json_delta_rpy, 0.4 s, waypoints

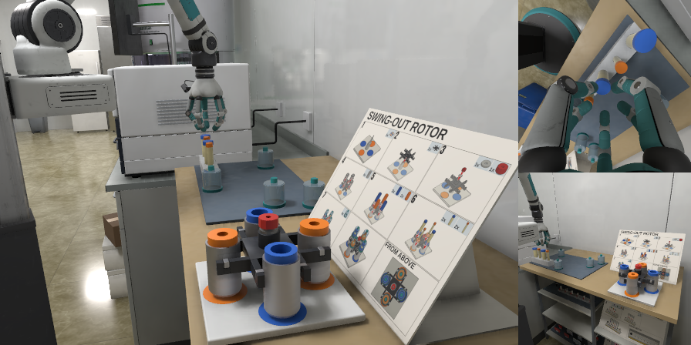R 504 126 173, 0 -1 -100, 80 -60 0, 44, tips 0 -30 147, 28 -9 146, 17 24 147, -17 24 147, -28 -9 147. Base. Camera -87 -1059 376, 53 80 -27, 83 -56 -3

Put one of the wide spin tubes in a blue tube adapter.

{"arm": {"position": {"x": 37.3, "y": 103.5, "z": -19.0}, "rotation": {"roll": 0.4, "pitch": -0.1, "yaw": 0.0}, "thumb": {"thumb_x": 0.0, "thumb_y": 0.0, "thumb_z": 0.6}, "index": {"index_x": 0.4, "index_y": 0.0, "index_z": 0.3}, "middle": {"middle_x": 0.1, "middle_y": 0.3, "middle_z": 0.1}, "ring": {"ring_x": -0.1, "ring_y": 0.3, "ring_z": 0.1}, "little": {"little_x": -0.3, "little_y": -0.2, "little_z": 0.1}}}
